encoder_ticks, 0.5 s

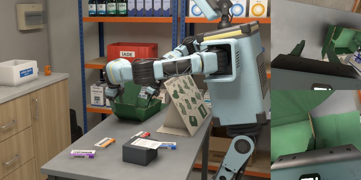R joints 104 27 -120 97 -120 56 -95, 524 -134 37, 38 0 -92, 1 -100 0, 2. L joints 97 48 -93 88 100 -69 34, 525 241 127, 4 -33 -94, -5 -94 32, 72. Torso joints 493. Base. Camera -324 1773 641, 43 -87 -24, -90 -44 -1
3227,2353,683,3156,682,2680,969,2,3150,2596,993,3048,3185,1264,2435,72,493,0,0,2048

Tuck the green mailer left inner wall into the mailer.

3218,2349,680,3147,686,2670,960,0,3031,2534,1049,3003,3302,1409,2346,68,493,0,0,2048
